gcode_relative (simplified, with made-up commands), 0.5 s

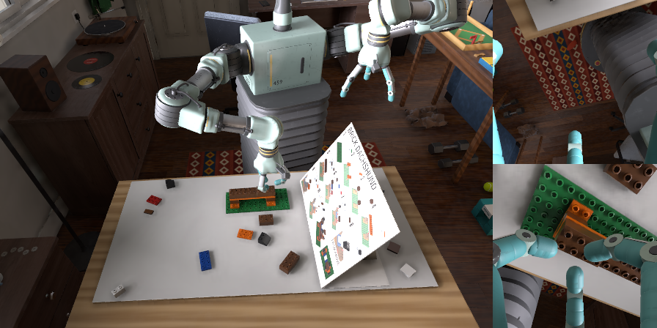R 415 -182 94, 0 0 -100, -22 -98 0, 27, tips 0 -27 133, 16 9 133, -16 9 133. L 341 176 353, 0 0 -100, 0 -100 0, 142, tips 0 82 147, 71 -41 147, -71 -41 147. Base. Camera 1138 -413 906, -71 16 -68, 26 96 -5

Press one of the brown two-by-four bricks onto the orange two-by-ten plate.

T1 G91 G1 X-1.6 Y-5.3 Z-6.2 A0.0 B0.0 C7.1 S11.6
T1 M100 (thumb) 0.0 8.4 0.6
T1 M100 (index) -0.9 -1.1 0.4
T1 M100 (middle) 1.1 -1.2 0.4
